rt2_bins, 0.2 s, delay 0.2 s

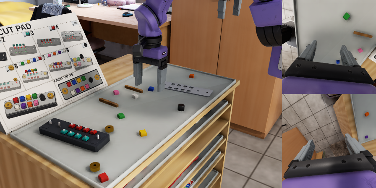R 500 -160 228, 0 0 -100, 0 100 0, 94. L 383 384 98, 0 1 -100, 96 28 0, 73. Base. Camera -256 939 469, 70 -57 -43, -63 -77 -1

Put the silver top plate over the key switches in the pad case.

0 128 128 128 128 128 128 0 134 94 126 127 129 75 57 128 128 128
